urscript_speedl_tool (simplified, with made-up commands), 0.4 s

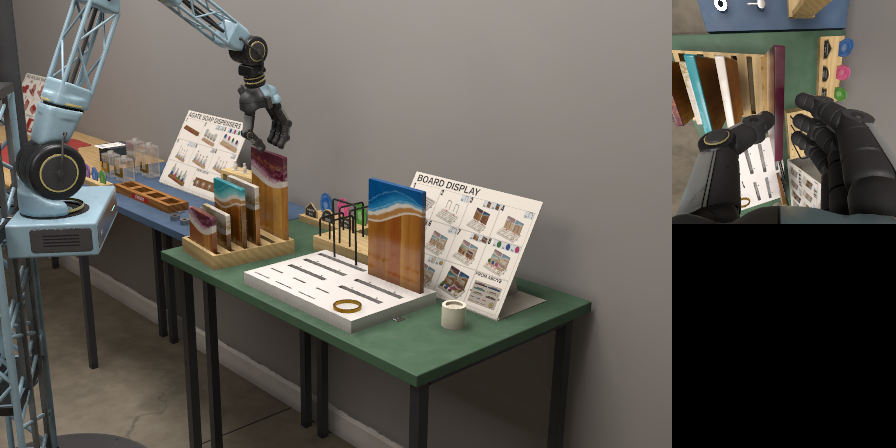R -198 496 2455, 16 97 20, 82 -24 52, 24, tips 0 -25 176, 30 23 178, 0 22 178, -30 22 178. Base. Camera 812, 0 29 96, 100 0 0

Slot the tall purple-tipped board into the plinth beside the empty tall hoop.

speedl(in_tool([-0.005, -0.029, 0.081, 0.00, 0.00, -0.02]), a=5)
rq_move(215)
set_thumb([0.000, 0.000, 0.000])
set_index([0.000, 0.000, 0.000])
set_middle([0.000, 0.000, 0.000])
set_ring([0.000, 0.000, 0.000])
set_base([0.000, 0.000, 0.000])
